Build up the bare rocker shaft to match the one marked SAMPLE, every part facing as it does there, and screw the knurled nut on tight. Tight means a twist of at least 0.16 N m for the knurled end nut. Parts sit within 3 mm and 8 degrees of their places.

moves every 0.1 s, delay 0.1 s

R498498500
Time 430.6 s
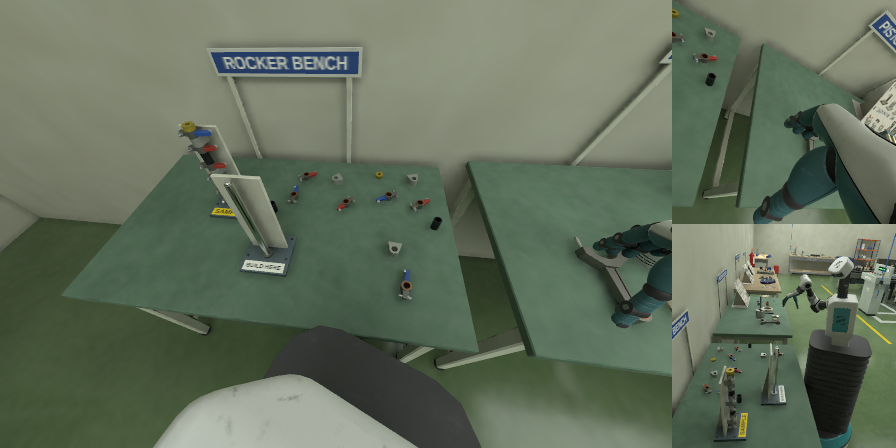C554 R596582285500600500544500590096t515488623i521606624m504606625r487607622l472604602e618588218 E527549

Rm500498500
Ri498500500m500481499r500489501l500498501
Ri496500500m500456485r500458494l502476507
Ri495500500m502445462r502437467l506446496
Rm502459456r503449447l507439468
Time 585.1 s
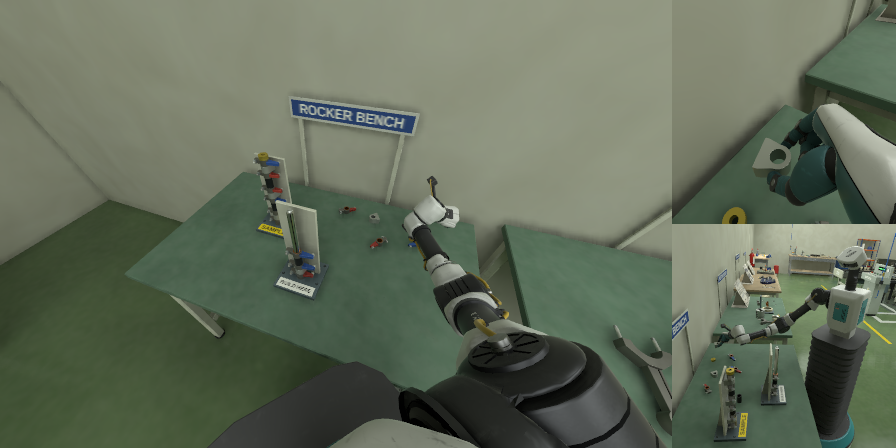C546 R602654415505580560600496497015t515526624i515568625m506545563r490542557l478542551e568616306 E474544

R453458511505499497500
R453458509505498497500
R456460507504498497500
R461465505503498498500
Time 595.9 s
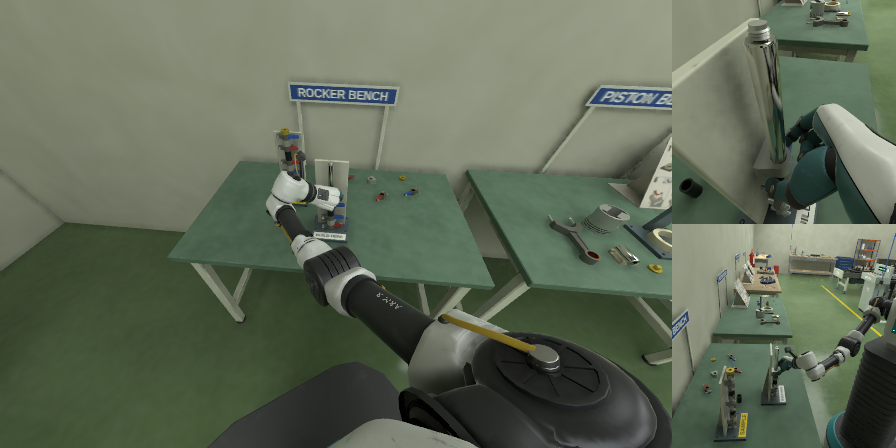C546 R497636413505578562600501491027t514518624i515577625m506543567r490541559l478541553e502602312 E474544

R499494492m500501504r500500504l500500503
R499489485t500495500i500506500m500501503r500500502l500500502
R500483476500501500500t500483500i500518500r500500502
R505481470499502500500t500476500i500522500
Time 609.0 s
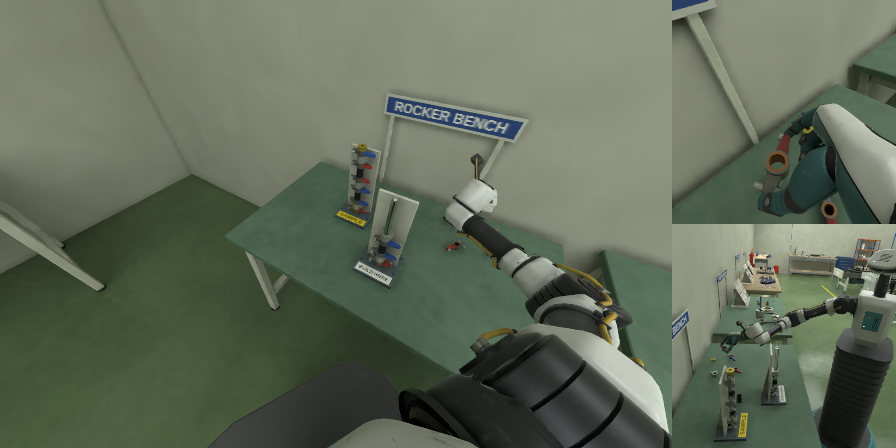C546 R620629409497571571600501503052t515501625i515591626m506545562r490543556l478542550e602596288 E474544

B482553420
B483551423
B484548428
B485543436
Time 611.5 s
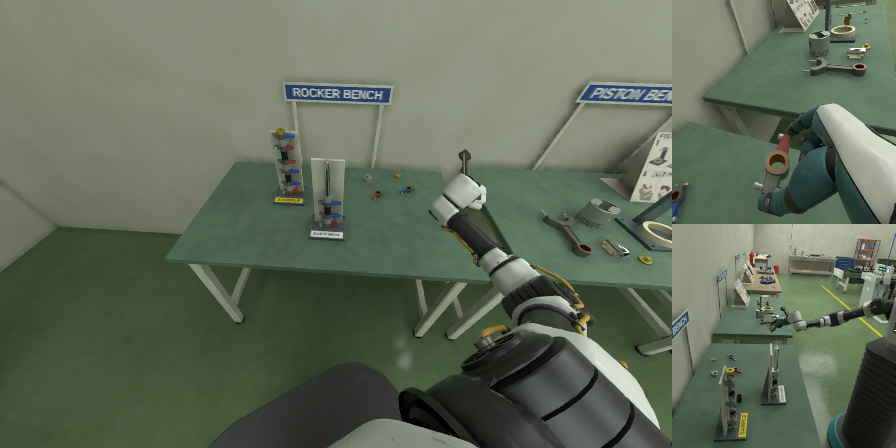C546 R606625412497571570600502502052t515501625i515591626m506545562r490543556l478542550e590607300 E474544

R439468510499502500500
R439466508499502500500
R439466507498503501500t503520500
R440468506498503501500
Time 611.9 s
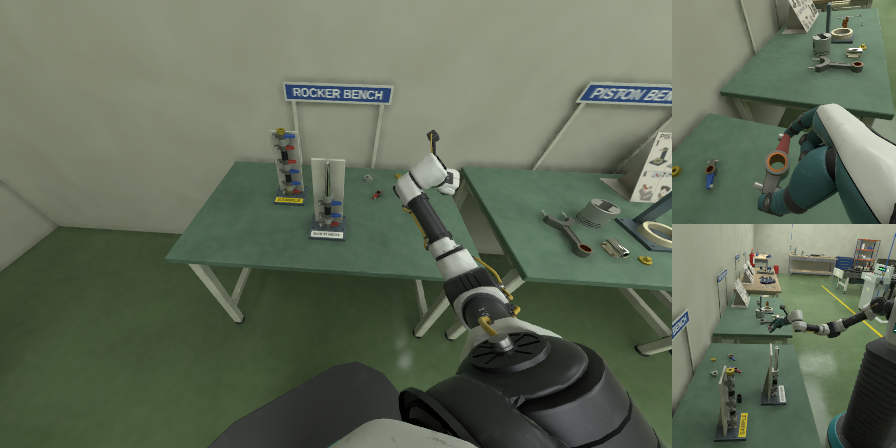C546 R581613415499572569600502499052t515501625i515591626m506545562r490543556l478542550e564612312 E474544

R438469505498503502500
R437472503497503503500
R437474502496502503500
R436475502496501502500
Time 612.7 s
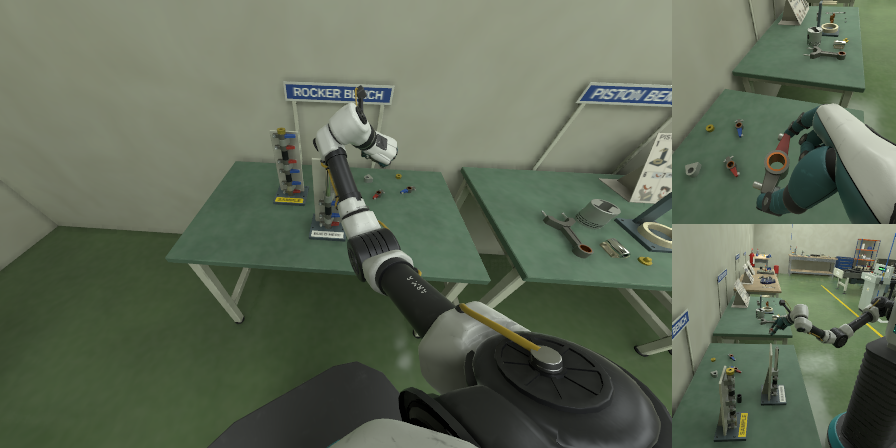C546 R529593417500579561600505493052t517501625i515591626m506545562r490543556l478542550e515595323 E474544

R441487495498498498500
R448491494498498498500
R458496494498498498500
R465498495499498498500
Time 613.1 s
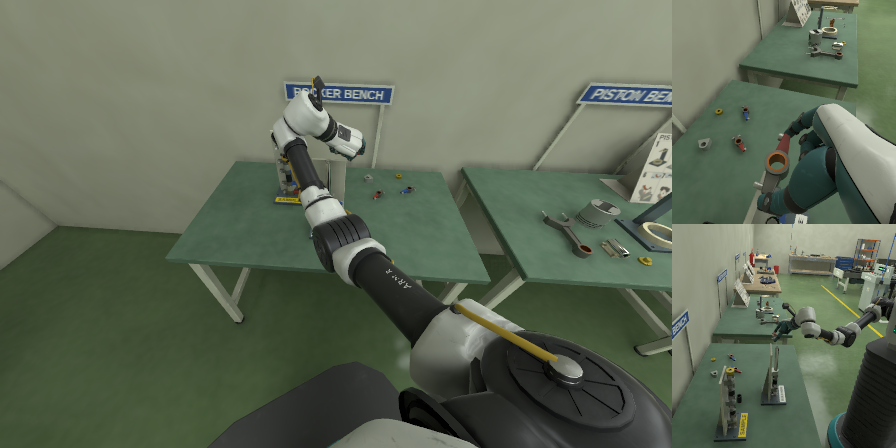C546 R508590416501581558600502495052t516501625i515591626m506545562r490543556l478542550e504588322 E474544

R476502496500498498500
R484503496
R492502497
hold
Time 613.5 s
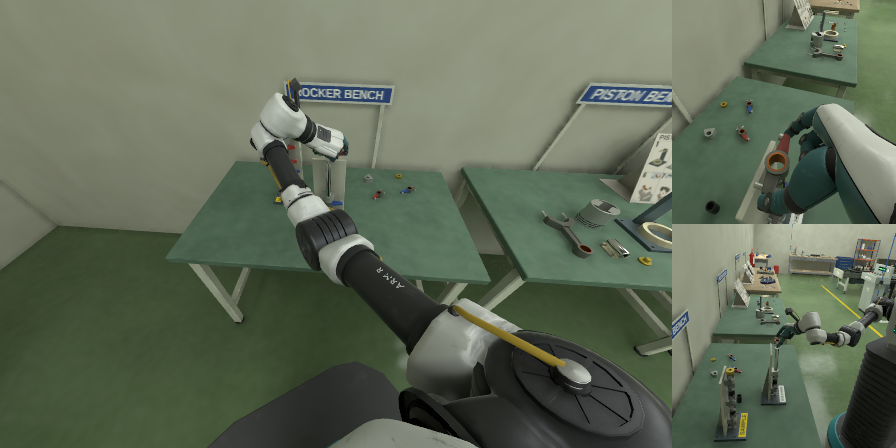C546 R497591415502582557600500497052t516501625i515591626m506545562r490543556l478542550e498584320 E474544

hold
hold
hold
R500502497500500499500
R501506497499500499500
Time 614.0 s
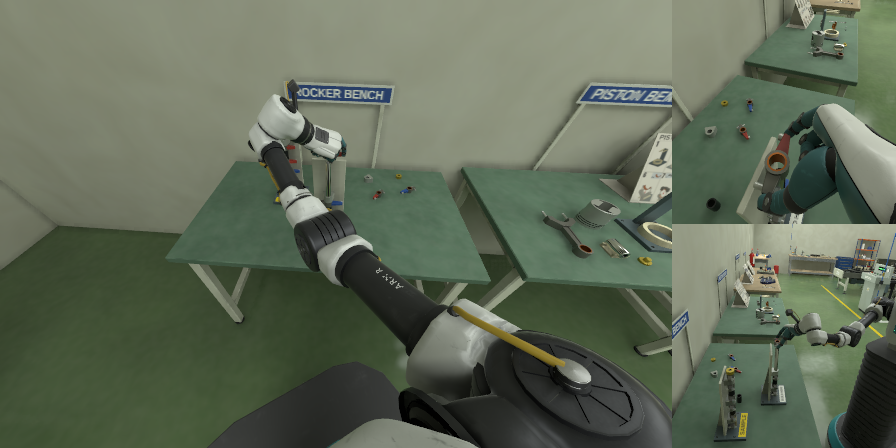C546 R497591415502582557600500497052t516501625i515591626m506545562r490543556l478542550e498584320 E474544

R501508497499500499500
R500505498
R500504498
R499503498
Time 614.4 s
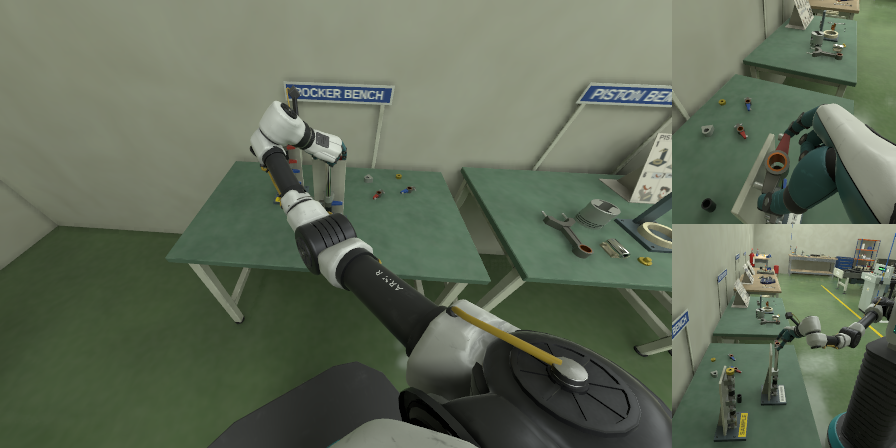C546 R497595414503582557600499497052t516501625i515591626m506545562r490543556l478542550e498586319 E474544

R500504498
R500503498
R500501498
hold
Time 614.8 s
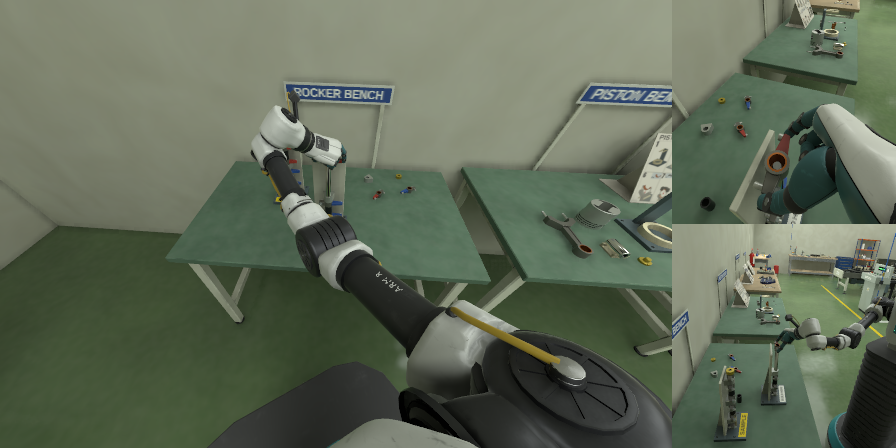C546 R497597414503582556600499497052t516501625i515591626m506545562r490543556l478542550e498587319 E474544

hold
R500498498
hold
hold
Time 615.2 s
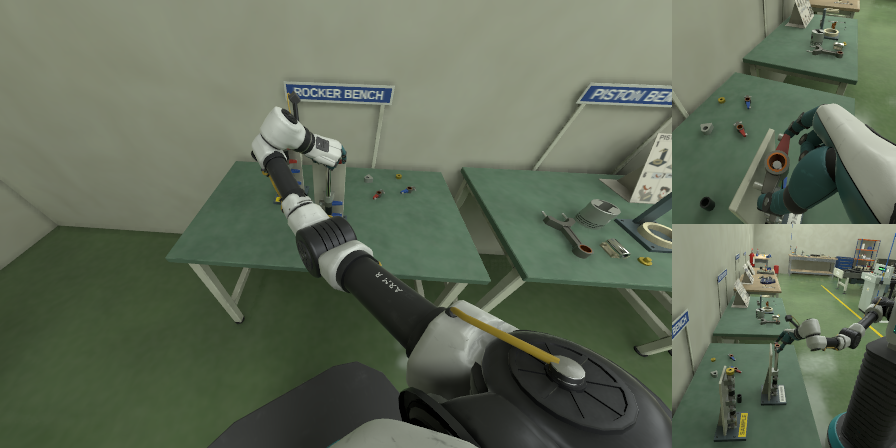C546 R497598414503582557600499497052t516501625i515591626m506545562r490543556l478542550e498587319 E474544

hold
hold
R501506498
R501516498
R500530498
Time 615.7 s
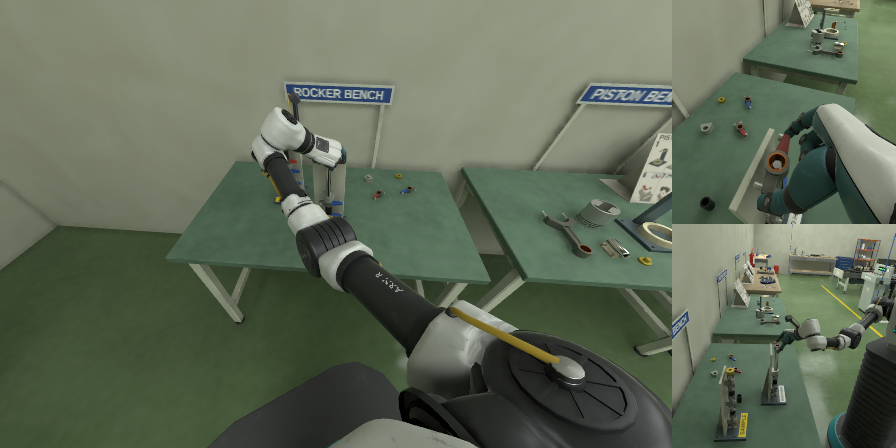C546 R497600414503582557600499497052t516501625i515591626m506545562r490543556l478542550e499589318 E474544

R500539498
R500546498
R500547498
R500540498
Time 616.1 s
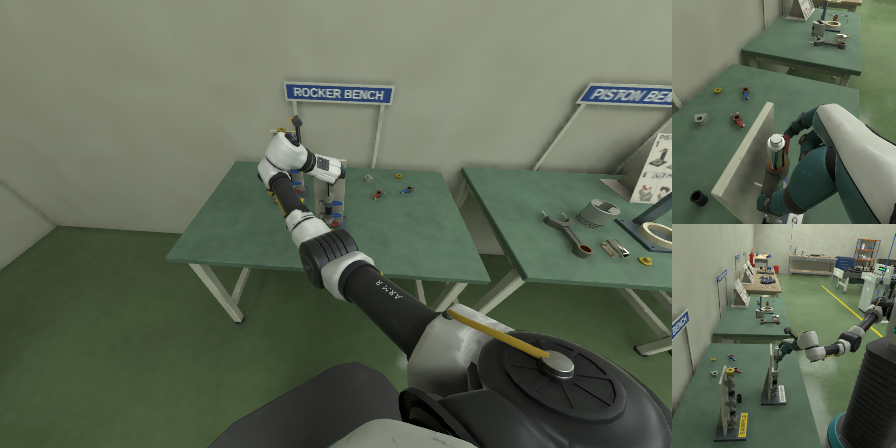C546 R497617414503582556600499497052t516501625i515591626m506545562r490543556l478542550e500596315 E474544

R501529498
R501516498
R500510498t499521500
R500503498
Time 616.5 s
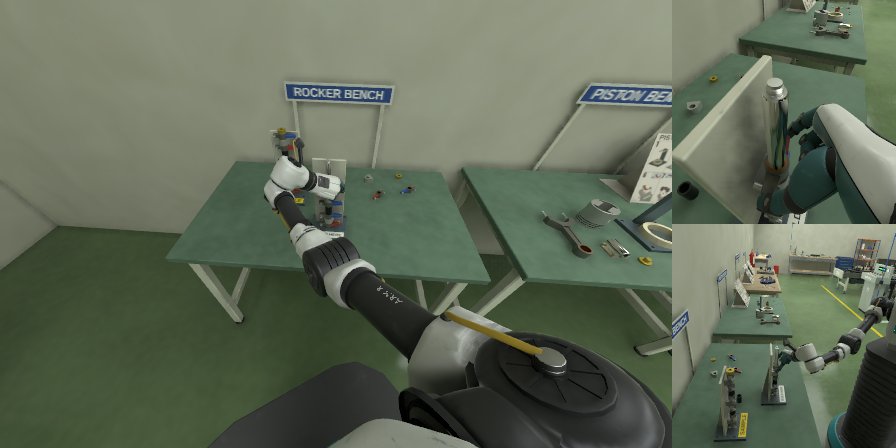C546 R497629414503582557600499497052t516500625i515591626m506545562r490543556l478542550e501598314 E474544

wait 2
R500499498t500516500i501486500
Rt500505500i500495500
Rt500499500i500501500
Rt500497500i500503500
Rt500496500i500505500
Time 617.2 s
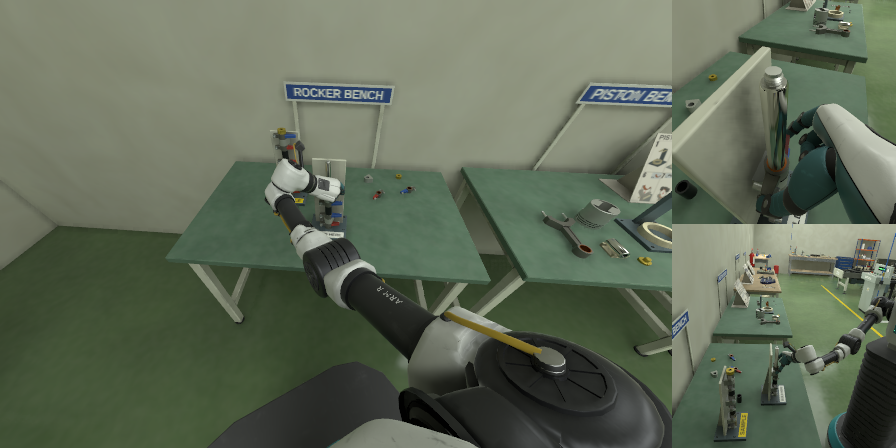C546 R497630414503582557600499497056t516497624i515592626m506545562r490543556l478542550e501598315 E474544

Rt499493500i500509500m500499505r500500503l500498504
Rt499495500m500498507r500499504l500499503
Rm500499508r500498507l501498506
R500497498i500501500m500500506r500499504l501499503
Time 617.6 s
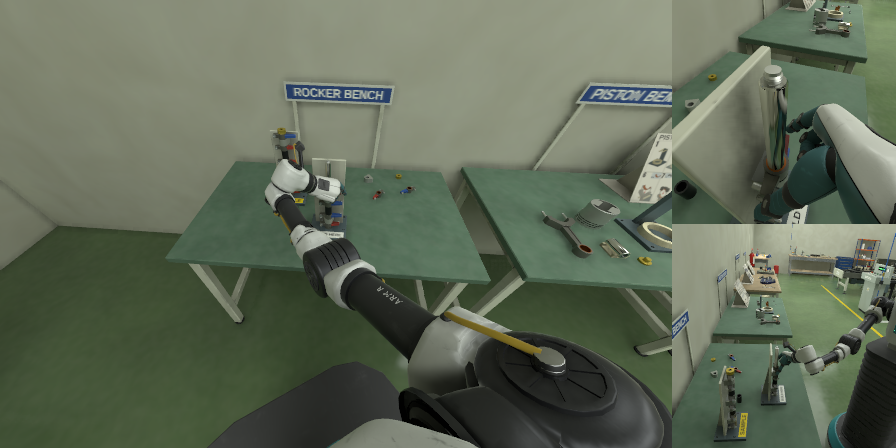C546 R497630414503582556600499497066t515491624i515601625m507544569r490541560l478540554e501598314 E474544

R499493492m500500505r500501504l500500502
R499488484r500500502l500500502
R499483475499498500500r500500502
R501485469496496501500
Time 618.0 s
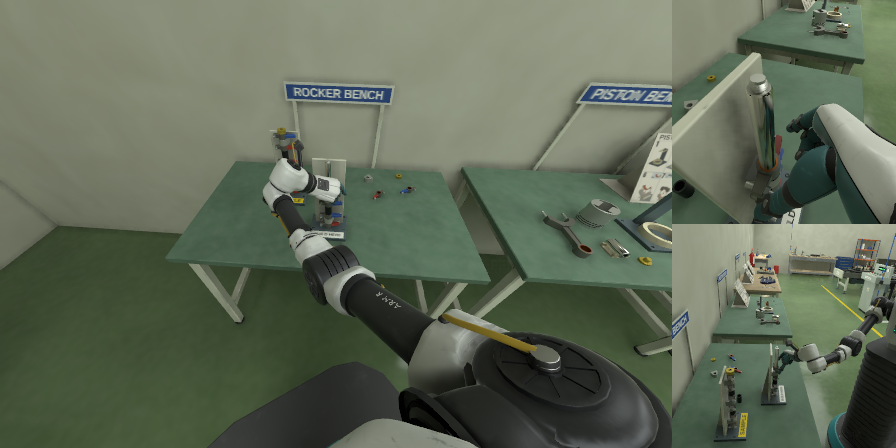C546 R497626409502583556600499498066t515491624i515602625m506544574r490541564l478539558e501604310 E474544

R507501474489488503500r500499501l501500502
R514518484483479504500t500506500i500495500r500499502
R518526493481472504500t500512500i500489500
R517525498483469504500t500512500i500488500
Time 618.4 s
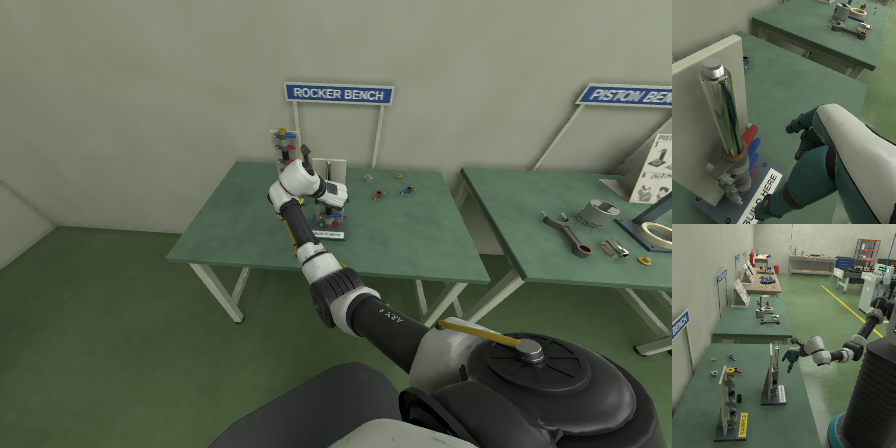C546 R501632401486592537597506524057t515498625i515595626m506544574r490540566l479539559e508614306 E474544

R515521502486467504500t500511500i500489500
R514517505489466504500t500512500i500488500
R515513508492464503500t500513500i500488500
R516509510495464503500t500501500i500499500
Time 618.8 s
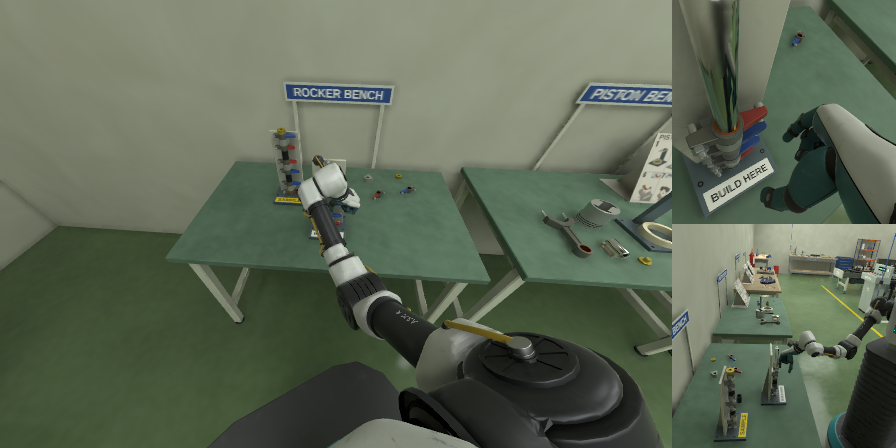C546 R506640402471595512578517560037t515510625i515582625m506544574r490540566l479539560e518617307 E474544

R518504512498465504500t500507499i500494499m500500499r500500498l500500499
R520500514501465504500t500502500i500497500m500500501r500500499l500499500
R524494517505465505500
R528489519507467506500t500502500i500497500m500500501r500500501
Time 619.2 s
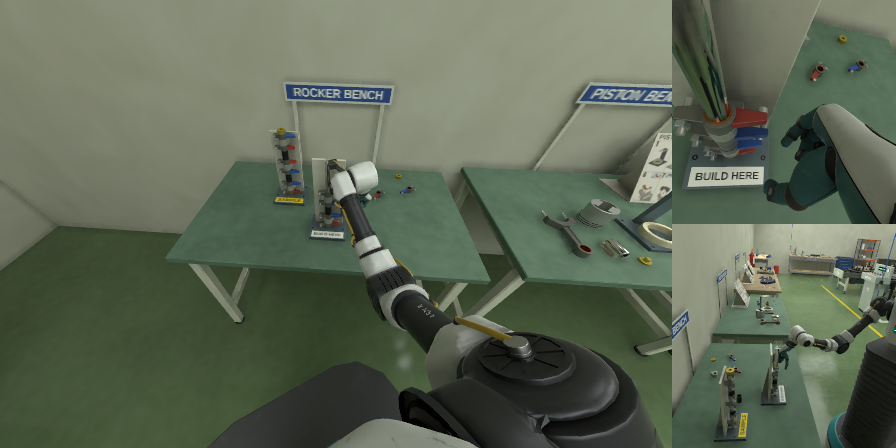C546 R515642408465593492532520593028t515517624i515576625m506543574r490540565l478539559e538616313 E474544

R531483519509472506500t500510499i501490499m500500498r500500499l501501498
R529481518510478506500t500504500i500496500m500500499r500500501l500501500
R523483513509485505500t500499500i500503500
R515487508506491504500m500500501r500500501l500500501
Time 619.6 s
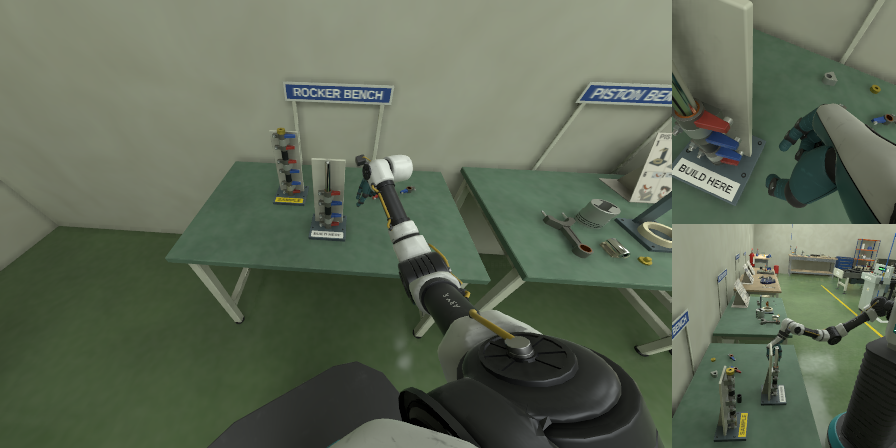C546 R525636415461591490500511599019t515522624i516570625m507543573r490540566l479539559e551611317 E474544

R507492503
R502496501502500501500
hold
hold
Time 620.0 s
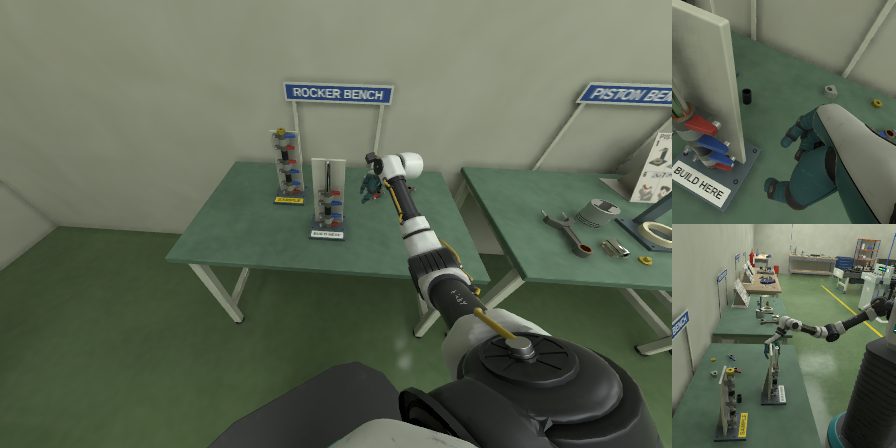C546 R527634417459591492495507600026t515518624i515575625m507543574r490540566l478539559e556608318 E474544

hold
R500498498 B504495504
B511486510
B518475518
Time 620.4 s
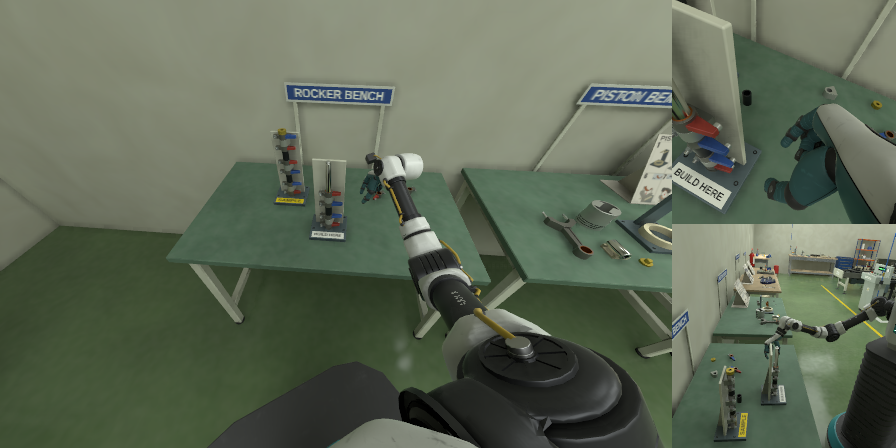C546 R528633418459591493495506600026t515518624i515576625m507543574r490540566l478539559e557609320 E474544

B526466524
B532458530
B537453534
B539450537
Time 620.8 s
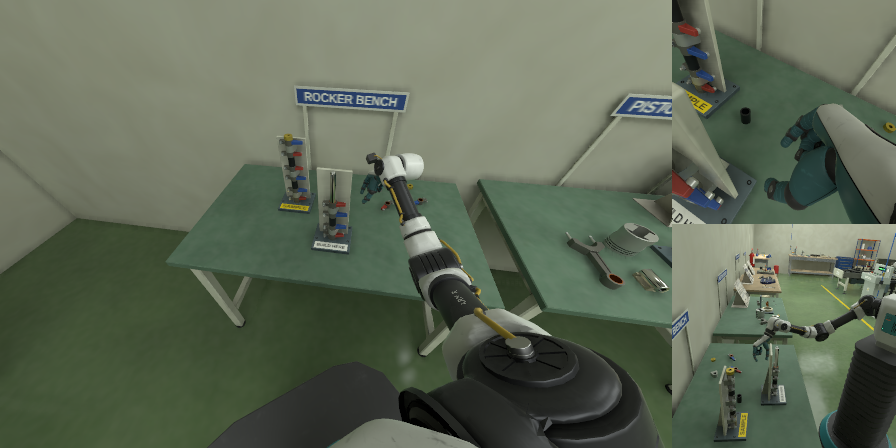C546 R528634417458591492495506600026t515518624i515576625m507543574r490540566l478539559e556609318 E474544

B540449538
B539450537
B537452535
B533457531
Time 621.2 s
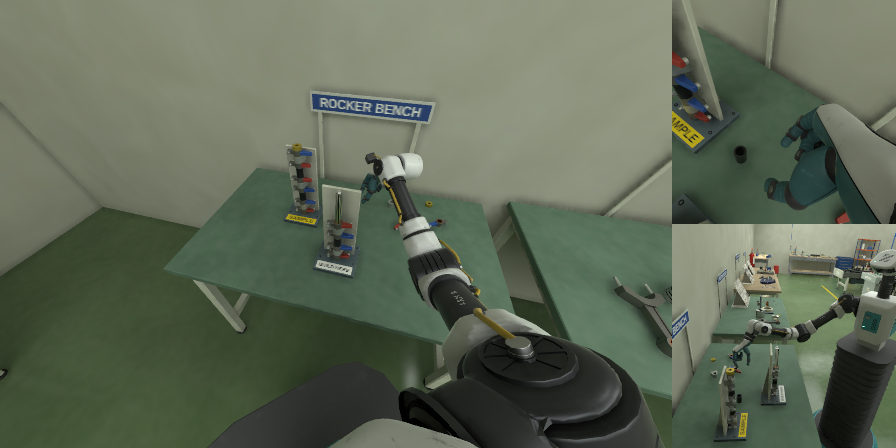C546 R527634416459591492495507600026t515518624i515576625m507543574r490540566l478539559e556609317 E474544

B528464526
B521473519
B513483513
B505493506
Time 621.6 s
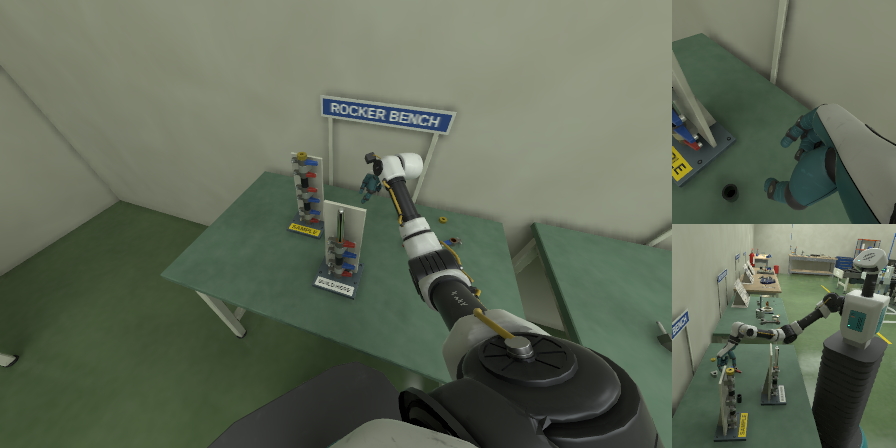C547 R527635415459591492495507600026t515518624i515576625m507543574r490540566l478539559e556609315 E474544

hold
hold
hold
hold
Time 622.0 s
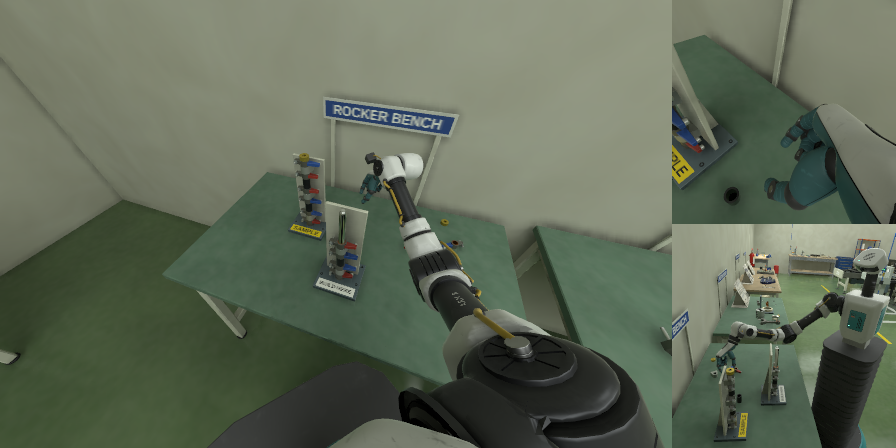C546 R527634416459591492495506600026t515518624i515576625m507543574r490540566l478539559e557609318 E474544

hold
hold
hold
hold
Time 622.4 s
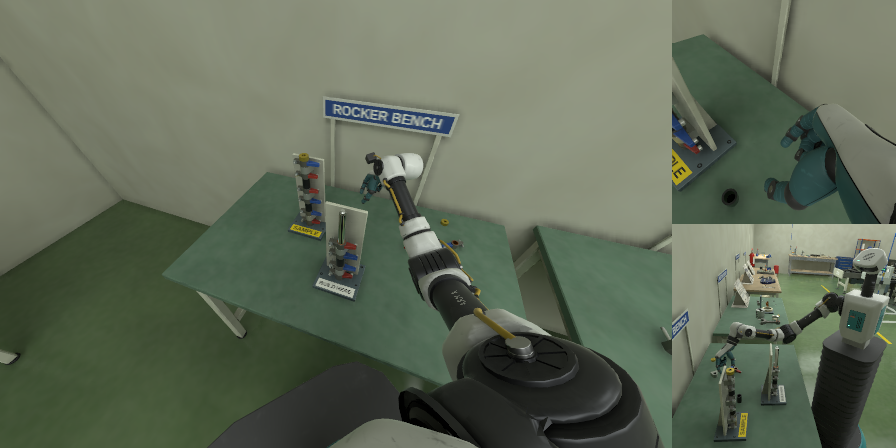C546 R527634417459591492495507600026t515518624i515576625m507543574r490540566l478539559e556609318 E474544

hold
R500498499
R498501498500499501500
R496506496500498502500
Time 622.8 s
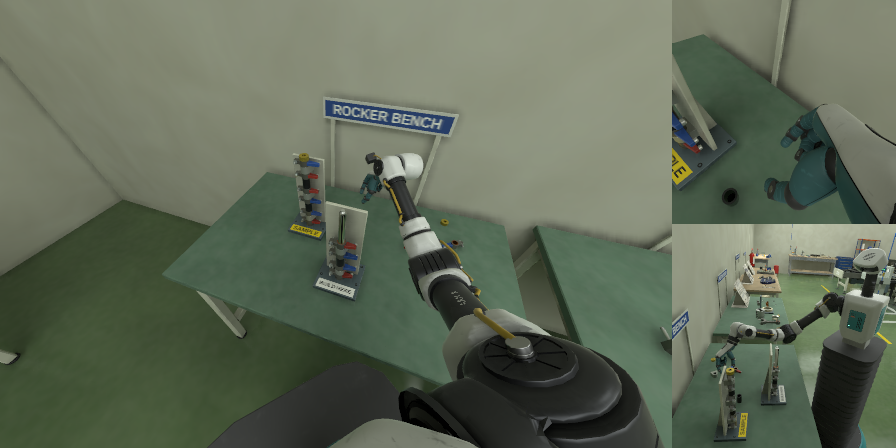C546 R527634417458590492494506600026t515518624i515576625m507543574r490540566l478539559e556609318 E474544

R493516492501497503500
R490524489501496505500
R487532486502494507500
R484537483502493508500
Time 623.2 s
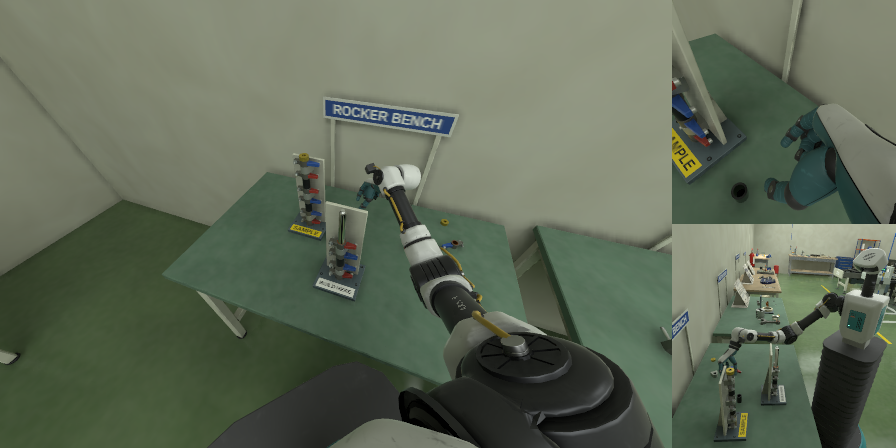C546 R523644413453588490488505599026t515518624i515576625m507543574r490540566l478539559e558613314 E474544

R483538481502493509500
R486532483502495508500
R490524487502497505500
R493516492501498503500
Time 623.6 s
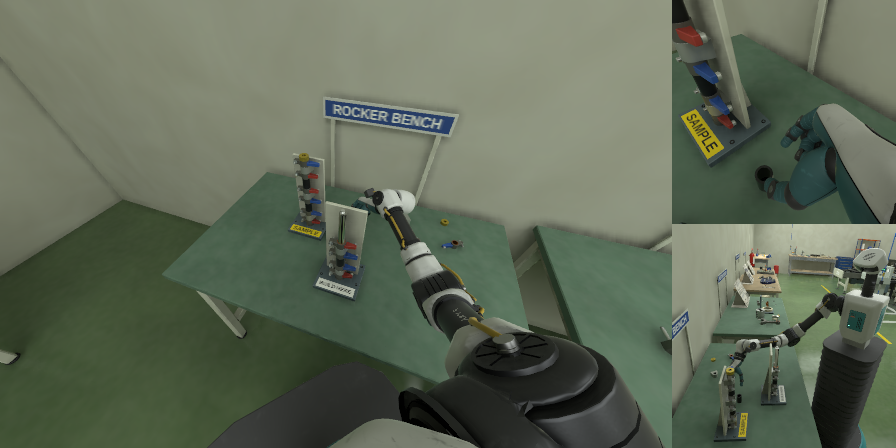C546 R518658407445583488480501598026t515518624i515576625m507543574r490540566l478539559e559617309 E474544

R496509496
hold
hold
hold
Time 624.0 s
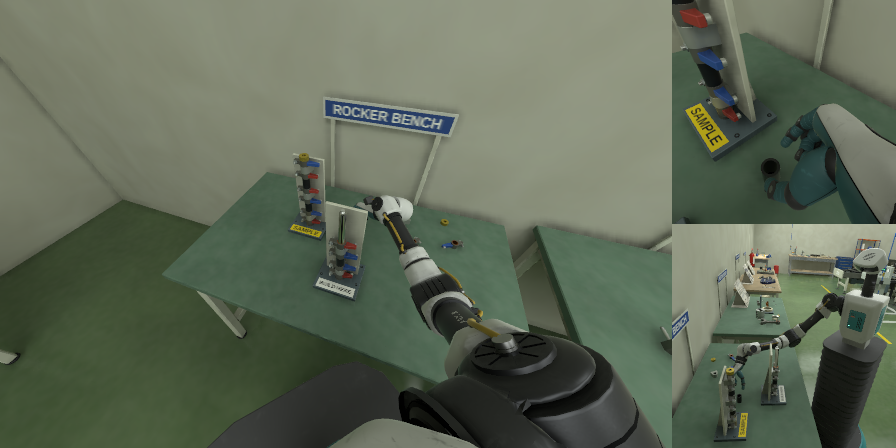C546 R516661406444582488479500598026t515518624i515576625m507543574r490540566l478539559e558619308 E474544

hold
hold
R499497499
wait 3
R497506498
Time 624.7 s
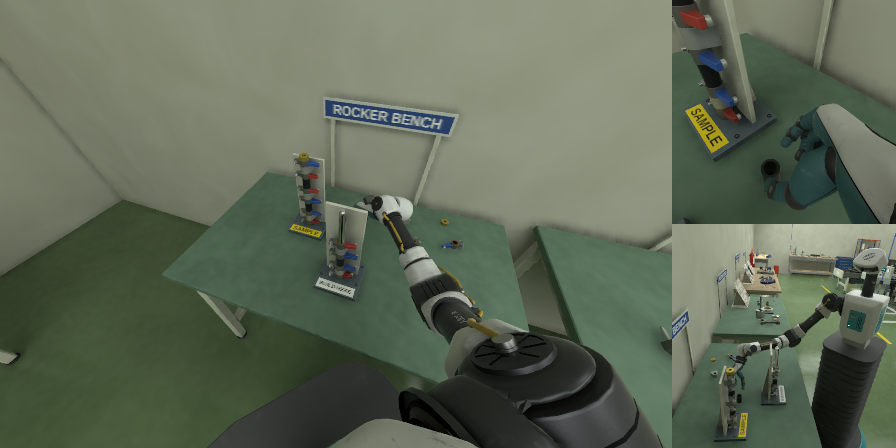C546 R516661406444582488479500598026t515518624i515576625m507543574r490540566l478539559e558619308 E474544

R495515498t500501500
R494520498t500507500i500495500m500500499r500500499
R494520498t500502500i500497500m499500500r501500500
R494518498t500508499i500493499m500500499r500500499l501500499
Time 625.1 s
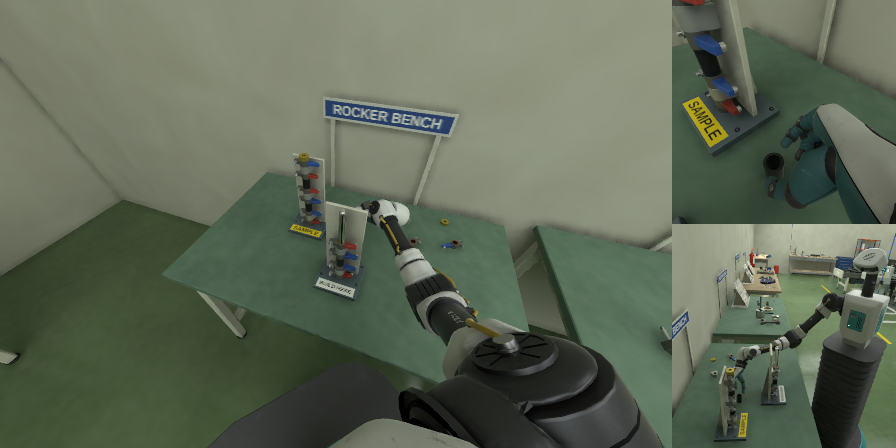C546 R514669405444582488479500598020t515522624i515572625m506543574r490540566l478539559e554619308 E474544

R496513498t500498500i499500500m500500501r500500501l501500500
R498506498
R499501498i500503501l500500501
hold
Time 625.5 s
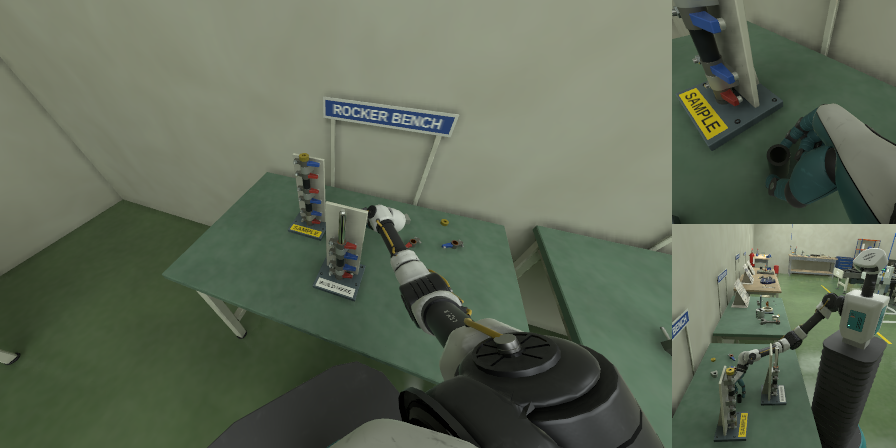C546 R513673405444582488479500598021t515522624i515572625m506543574r490540567l479539559e553619308 E474544

Rr500500499
Rt500505500i500495500
hold
Rt500505500i500494500
Rt500504500i500494500
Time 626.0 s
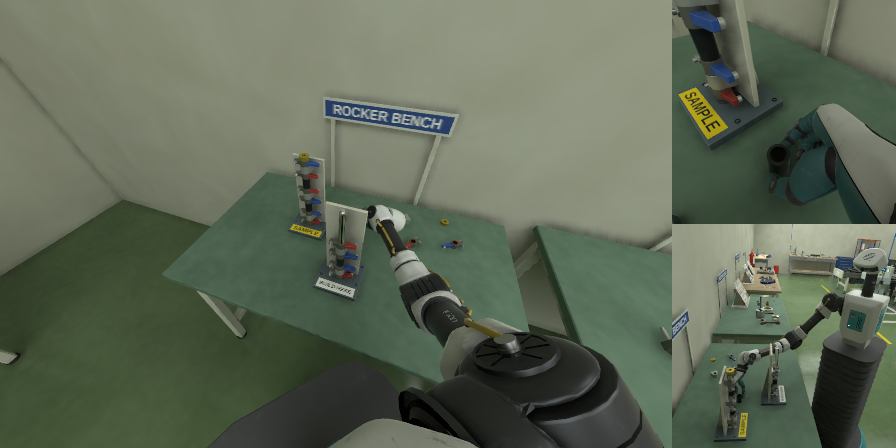C546 R513673405444582488479500598016t515525624i515569626m506543574r490540566l479539560e552619308 E474544

Rt500504500i500494500
Rt500504500i500494500
Rt500504499i500494498m500500499l500500499
Rt501512497i502487496m500500497r500501498l500500497
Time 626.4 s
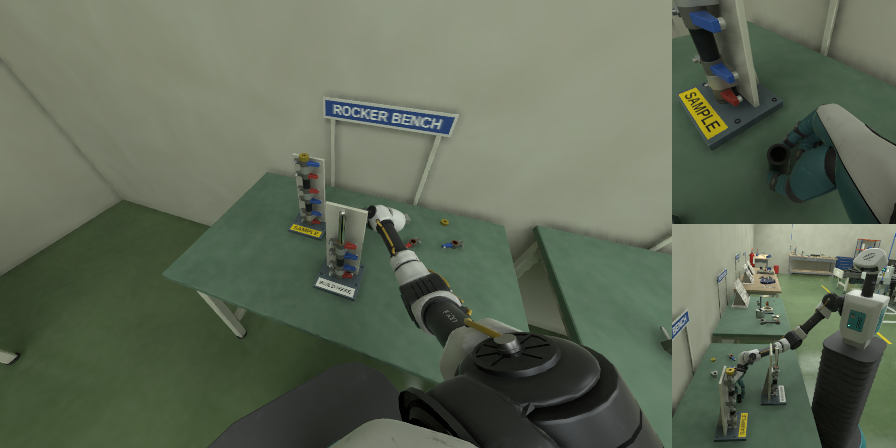C546 R513673405444582488479500598013t515527625i515565626m506543574r490540566l479539560e552619308 E474544

Rt502520493i504480492r500500497
Rt502522493m500500497r500500497l501500497
Rt502522493i503479493m500500497r500500497l501501498
Rm500500497r500500497l501501498
